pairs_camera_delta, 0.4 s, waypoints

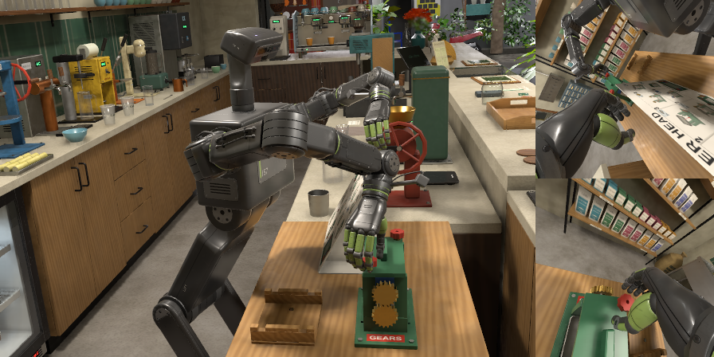R 239 184 1342, 9 96 27, -54 28 -79, 55, tips 15 12 124, 21 81 125, 4 82 126, -12 82 122, -28 84 110. L 336 -97 1808, 24 96 13, 50 -23 83, 25, tips 15 -27 124, 21 -67 126, 3 -67 125, -13 -67 121, -27 -69 109. Base. Camera 767, -7 -96 -28

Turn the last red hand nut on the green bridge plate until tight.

R: position x=+32 y=-2 z=-28 rotation rx=+2.3 ry=+3.3 rz=-17.6 grip=-1 thumb thumb_x=+0 thumb_y=+0 thumb_z=+0 index index_x=+0 index_y=+0 index_z=+0 middle middle_x=+0 middle_y=+0 middle_z=+0 ring ring_x=+0 ring_y=+0 ring_z=+0 little little_x=+0 little_y=+0 little_z=+0 | L: position x=-1 y=+0 z=-1 grip=+1 thumb thumb_x=+0 thumb_y=+0 thumb_z=+0 index index_x=+0 index_y=+0 index_z=+0 middle middle_x=+0 middle_y=+0 middle_z=+0 ring ring_x=+0 ring_y=-1 ring_z=+0 little little_x=+0 little_y=+0 little_z=+0 | base forward=+0 left=+0 turn_left=+0.0
